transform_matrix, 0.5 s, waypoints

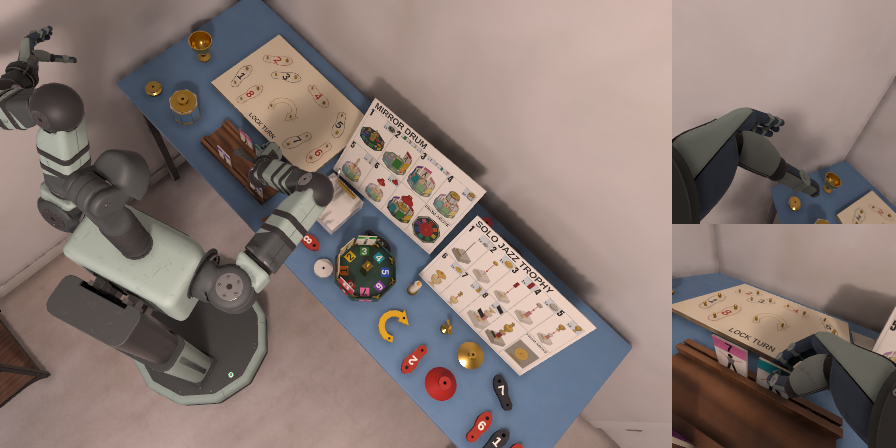R 549 -5 75, 19 54 -82, 95 -33 0, 5, tips 13 28 104, 20 46 105, 6 45 105, -9 34 55. L 387 430 488, 83 -31 -46, -38 -92 -7, 81, tips 13 10 103, 18 -89 104, 3 -89 105, -11 -90 102. Base. Camera -100 -440 1586, 34 7 -94, 44 -89 9
right matrix: 0.267 0.945 0.186 0.549 0.775 -0.326 0.542 -0.005 0.573 -0.001 -0.820 0.075; gripper: 0.005; thumb: 0.013 0.028 0.104; index: 0.020 0.046 0.105; middle: 0.006 0.045 0.105; ring: -0.009 0.034 0.055
left matrix: 0.400 -0.381 0.834 0.387 -0.237 -0.922 -0.307 0.430 0.885 -0.075 -0.459 0.488; gripper: 0.081; thumb: 0.013 0.010 0.103; index: 0.018 -0.089 0.104; middle: 0.003 -0.089 0.105; ring: -0.011 -0.090 0.102
base: 0.000 0.000 0.000

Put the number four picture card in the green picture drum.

right matrix: 0.267 0.946 0.186 0.549 0.775 -0.326 0.542 -0.005 0.573 0.000 -0.820 0.096; gripper: 0.000; thumb: 0.013 0.037 0.102; index: 0.019 0.041 0.104; middle: 0.005 0.038 0.103; ring: -0.009 0.034 0.053
left matrix: 0.399 -0.381 0.834 0.387 -0.238 -0.921 -0.307 0.430 0.885 -0.076 -0.459 0.488
